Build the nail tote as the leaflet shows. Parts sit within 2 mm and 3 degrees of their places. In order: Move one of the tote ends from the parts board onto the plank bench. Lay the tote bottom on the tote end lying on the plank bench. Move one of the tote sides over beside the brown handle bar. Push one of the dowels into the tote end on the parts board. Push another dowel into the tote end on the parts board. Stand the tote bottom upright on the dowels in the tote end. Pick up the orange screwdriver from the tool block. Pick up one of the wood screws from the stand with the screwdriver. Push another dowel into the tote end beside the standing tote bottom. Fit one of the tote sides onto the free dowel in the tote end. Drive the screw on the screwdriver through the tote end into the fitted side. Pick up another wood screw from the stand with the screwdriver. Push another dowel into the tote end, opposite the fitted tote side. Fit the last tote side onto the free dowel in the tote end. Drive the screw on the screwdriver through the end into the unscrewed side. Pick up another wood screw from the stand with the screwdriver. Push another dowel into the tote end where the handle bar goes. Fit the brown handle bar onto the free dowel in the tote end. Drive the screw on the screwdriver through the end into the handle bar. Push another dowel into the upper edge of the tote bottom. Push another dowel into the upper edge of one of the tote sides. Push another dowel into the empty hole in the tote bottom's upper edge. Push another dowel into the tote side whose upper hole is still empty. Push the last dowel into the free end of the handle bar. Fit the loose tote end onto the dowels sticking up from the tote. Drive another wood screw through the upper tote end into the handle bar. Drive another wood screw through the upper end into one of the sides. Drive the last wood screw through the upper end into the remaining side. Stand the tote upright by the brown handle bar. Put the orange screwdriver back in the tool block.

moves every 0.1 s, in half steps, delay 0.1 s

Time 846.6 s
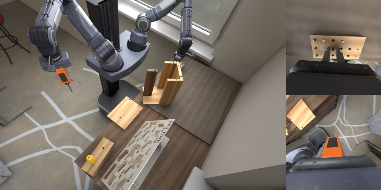C557 R421655373500600500408500461042e412597451 L591726472500600500441500419019e584616531

hold
L499500502498500499481
hold
hold
hold
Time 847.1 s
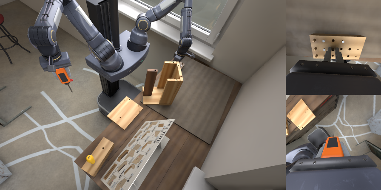C557 R421655373500600500408500461042e412597451 L591726472500600499441500419013e584617532

hold
hold
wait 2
L499490502
L500480500
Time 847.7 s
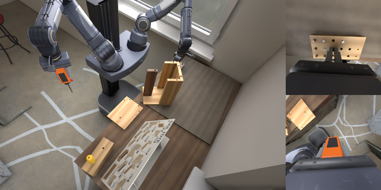C557 R421655373500600500408500461042e412597451 L591726472500600499441500419006e584617532

L501460498
L499442491499500502500e478478513
L498422471498502506500e481480510
L497412450498504510500e489488496
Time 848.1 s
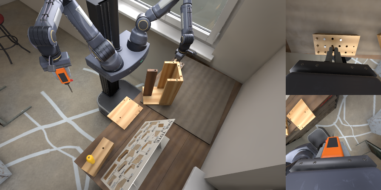C557 R421655373500600500408500461042e412597451 L591717471499600499441499419006e581613533

L494408430497504514500e500496477
L488412417498504516500e510504461
L485414407500502517500e518510445
L481416401500502517500e521516433
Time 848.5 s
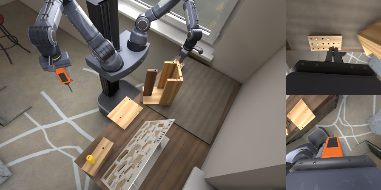C557 R421655373500600500408500461042e412597451 L589698456489599498439492421006e580611530

L482416404497498514500e514512433
L485416407494496511500e506508438
L488410412487494506500e499500446
L490404411482494502500e492494452
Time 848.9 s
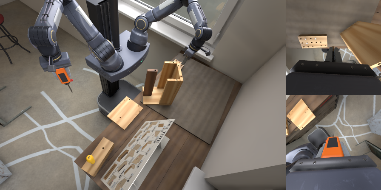C557 R421655373500600500408500461042e412597451 L586681436480598495442484420006e583614516

L493402416480494497500e484488456
L493400416482494491500e480488450
L486408416488494487500
L475422412495496483500
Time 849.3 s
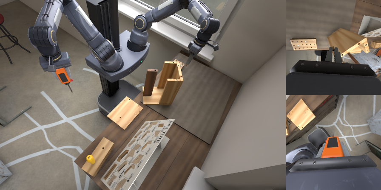C557 R421655373500600500408500461042e412597451 L585661418484597483444476420006e580612506

L461450411510500480500
L448478417522502480500
L447508436525502484500
L459526461521502489500
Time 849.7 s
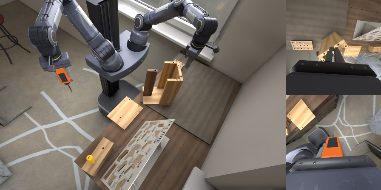C557 R421655373500600500408500461042e412597451 L576652400496600492442491419006e571612483

L478530483513502494500
L492526497
hold
L500504504
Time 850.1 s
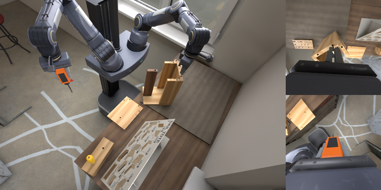C557 R421655373500600500408500461042e412597451 L572658396500600500441500419006e565615472

hold
hold
L501502503
L503506503
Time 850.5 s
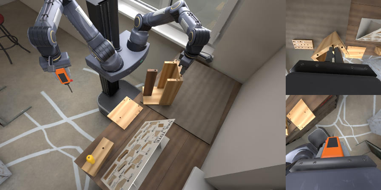C557 R421655372500600500408500461042e412597451 L572658396500600500441499419006e565615472

L505508504
L502508505
L500508504
L499506504
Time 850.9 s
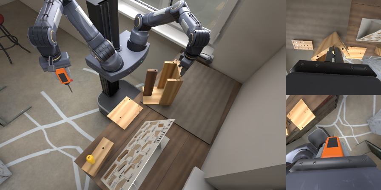C557 R421655373500600500408500461042e412597451 L573660396500600499441499419006e566616473

hold
hold
hold
hold
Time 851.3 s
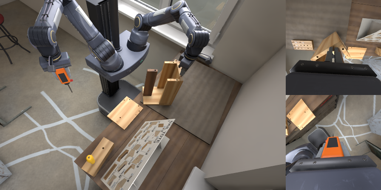C557 R421655373500600500408500461042e412597451 L573661396500600500441499419006e566616473

L499508502
L499514502
hold
L499504504500500500512
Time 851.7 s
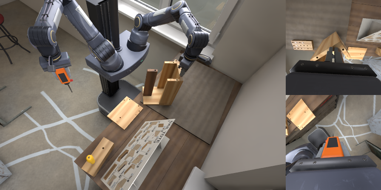C557 R421655373500600500408500461042e412597451 L573662396500600499441499419006e567616473

hold
L501500503
hold
hold
L499498504
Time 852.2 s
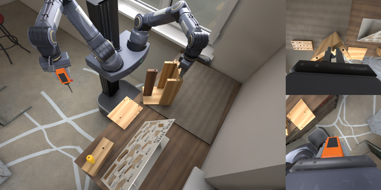C557 R421655373500600500408500461042e412597451 L573662396500600500441500419016e567616473

L499496504
L500484504e501502498
L502474507e499500497
L508476514
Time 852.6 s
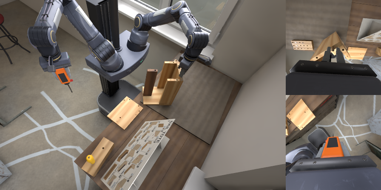C557 R421655373500600500408500461042e412597451 L573661396500600500441500419018e567616473

L509488521
L510500519
L506512513
L502520505
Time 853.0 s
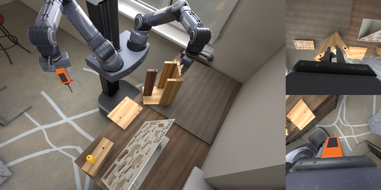C557 R421655373500600500408500461042e412597451 L575659398500600499441499419018e568615475

L500524504
L501526503
L500532504
L500534504
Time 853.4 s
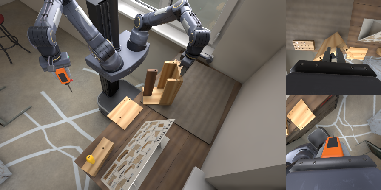C557 R421655373500600500408500461042e412597451 L575662399500600499441499419018e569616476

L501532503
L501534503
hold
hold
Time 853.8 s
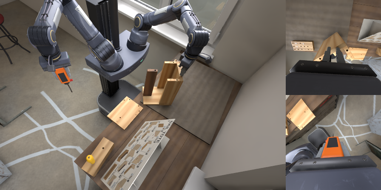C557 R421655373500600500408500461042e412597451 L575663399500600497441498419018e570615477

hold
L501534503
hold
L500520504
L499502504
L499490504
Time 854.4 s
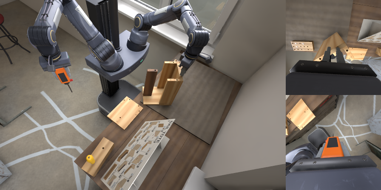C557 R421655373500600500408500461042e412597451 L575663399500600497441497419018e570615477

L499480504
L502466518
L506454534
L516462566500502500500e515474557
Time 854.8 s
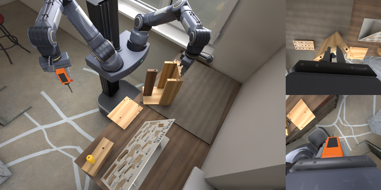C557 R421655372500600500408500461042e412597451 L575660399500600499441499419018e568615477

L523478594e527470589
L527500612503502499500e528468609
L525514616503504499500
L523534615
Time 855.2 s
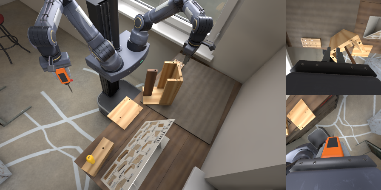C557 R421655373500600500408500461042e412597451 L579655413500600499440500420018e572608494

L522550613504502501500
L517564602504502501500
L515576593
L512586588503502499500e494496568
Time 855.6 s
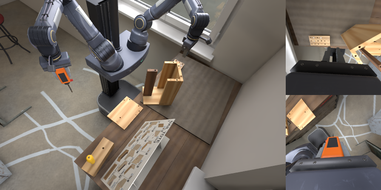C557 R421655373500600500408500461042e412597451 L584665438500600502438501421018e573603515

L508590582e496500558
L506592581502502501500e496502552
L506594581499502502500
L508594582
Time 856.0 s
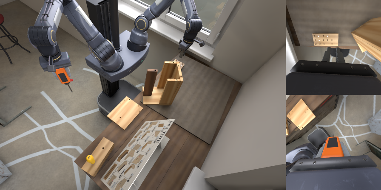C557 R421655373500600500408500461042e412597451 L586683456501600503437503422018e571603528

L510592583498502499500
L511590581498502499500
L511588581
L508580565497500501500e516520527
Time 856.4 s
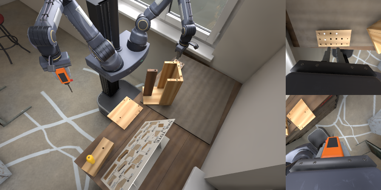C557 R421655373500600500408500461042e412597451 L588703472500600502436501423018e570603536

L504572546e523526519
L503558527498500499500
L501538509
L499520502
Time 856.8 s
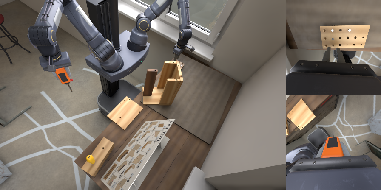C557 R421655373500600500408500461042e412597451 L589717482500600500436500423018e574608540

hold
hold
hold
L498504499
L497512501
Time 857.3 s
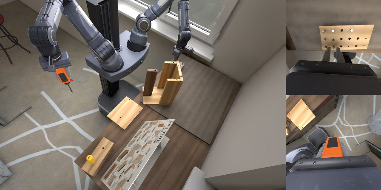C557 R421655373500600500408500461042e412597451 L589721483500600500436500423018e576609539

L497518501
L499520502
L499518502
L499514502
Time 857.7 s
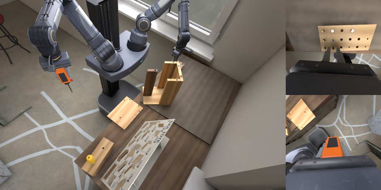C557 R421655373500600500408500461042e412597451 L589724483500600500436500423018e578611538

hold
hold
hold
L500500500500500500482
hold
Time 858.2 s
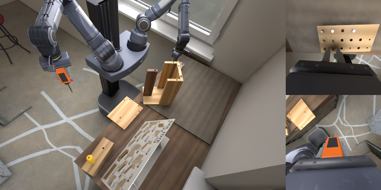C557 R421655373500600500408500461042e412597451 L589726483500600500436500423018e579612537

hold
L499498502
hold
hold
hold
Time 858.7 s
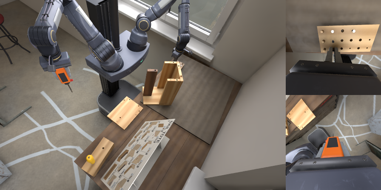C557 R421655373500600500408500461042e412597451 L589726483500600500436500423006e579612537

hold
L499492502
L499482502
L499462497
L497444490499500502500
L493424474498504506500
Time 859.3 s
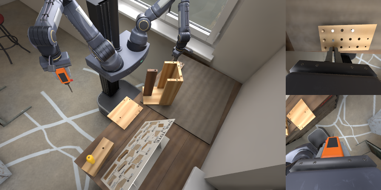C557 R421655373500600500408500461042e412597451 L589722483500600500436500423006e577610538

L490412453498508510500e480482501
L488402436500508513500e493490491
L485402431499508515500e503496482
L482400427498508516500
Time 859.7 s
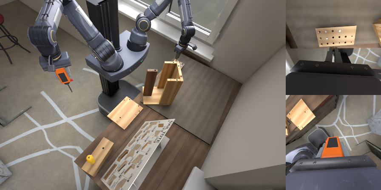C557 R421655373500600500408500461042e412597451 L587705474494600500433496425006e572605538

L480398428497508518500
L479398430497504520500
L477394430494502521500
L474394426492502521500e518510462
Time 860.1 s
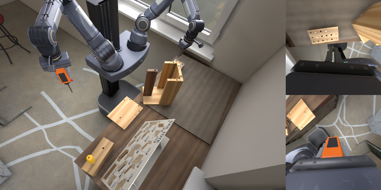C557 R421655373500600500408500461042e412597451 L584687461484599499431488429006e573605533

L470400425489500519500e519512460
L467404417485498518500
L464414412481496516500
L459426404479496511500
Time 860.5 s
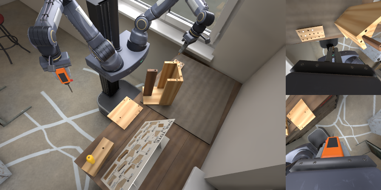C557 R421655373500600500408500461042e412597451 L577663443469595491434472431006e576606525

L458436395476496506500
L459452391480496497500e502508432
L463466386486494491500
L471486383498492482500
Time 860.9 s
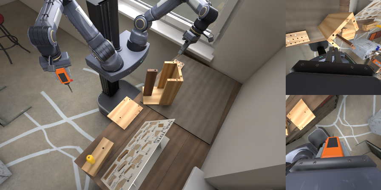C557 R421655373500600500408500461042e412597451 L570651425465591478437460434006e577607512

L480502386510490474500
L494516395523490466500
L503524412533490463500
L508532439533490468500
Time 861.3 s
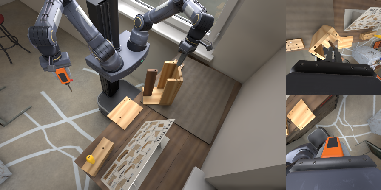C557 R421655373500600500408500461042e412597451 L565649398482597481435474429006e570610485

L507538464526492476500
L506536485514496486500
L504526500
L502512505501500498500
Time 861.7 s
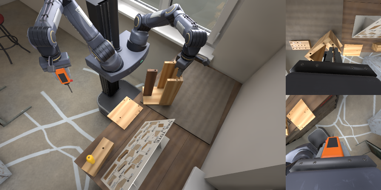C557 R421655372500600500408500461042e412597451 L566656388499600499436499423006e558617465

L500504504
hold
hold
L501502503
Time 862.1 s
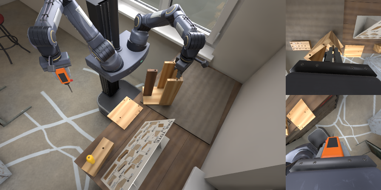C557 R421655373500600500408500461042e412597451 L566658389500600500436500423006e558617465

L501504503
L501508503
L500508504
L500508504
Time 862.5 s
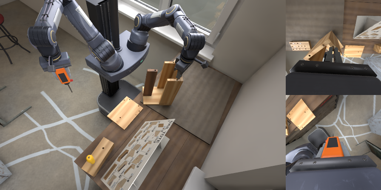C557 R421655373500600500408500461042e412597451 L566659388500600500436500423006e559618465

L499504504
L499502504
hold
hold
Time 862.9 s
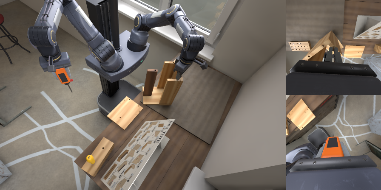C557 R421655373500600500408500461042e412597451 L566661388500600500436500423006e559618465

hold
L499506502
L499512502
hold
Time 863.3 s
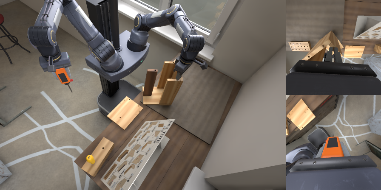C557 R421655373500600500408500461042e412597451 L566661388500600500437500423006e560618465

L499504504500500500512
hold
hold
hold
hold
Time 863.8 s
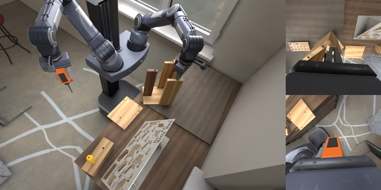C557 R421655373500600500408500461042e412597451 L566662388500600500436500423012e560618465

hold
L500494504
L500484504
L500474504
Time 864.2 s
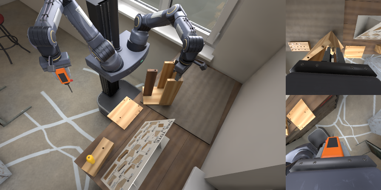C557 R421655373500600500408500461042e412597451 L566662389500600500437500423018e560618466

L507476511
L512488519
L512502519
L506512513e517502511
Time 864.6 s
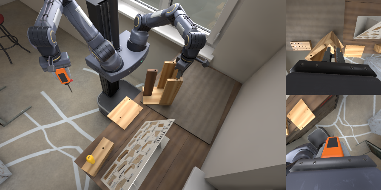C557 R421655373500600500408500461042e412597451 L568658390500600500436500423018e560617467

L500520504
L499524504
L500528504
L501532503
